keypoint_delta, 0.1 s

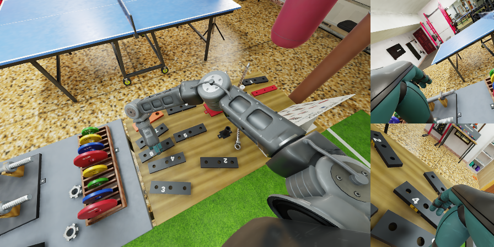R -151 678 267, 0 100 0, 46 0 -89, 78, tips 15 0 124, 24 93 126, 6 93 126, -10 40 66. L -481 393 -69, -27 92 28, 65 39 -65, 96, tips 15 12 123, 21 -106 124, 4 -106 125, -13 -107 122. Base. Head -45 60. Camera 760, 0 87 50, 100 0 0

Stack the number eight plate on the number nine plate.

R489502495498500493504500507t500500500i500500500m500500500r500500500 L500500500501501500501501500 B500500500 E500500
